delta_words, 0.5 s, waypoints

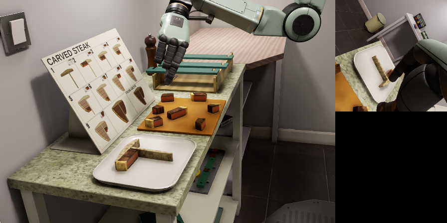R -16 285 906, -33 94 -12, 1 -13 -99, 29, tips 20 23 149, 20 89 150, 8 53 89, -13 48 80. Camera 437, -3 39 92, 100 7 0

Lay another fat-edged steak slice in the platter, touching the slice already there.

R right 23 down 70 away 51 tipaway 13 ccw 31 tipleft 5 open 1t500500500i500500500m500500500r500500499
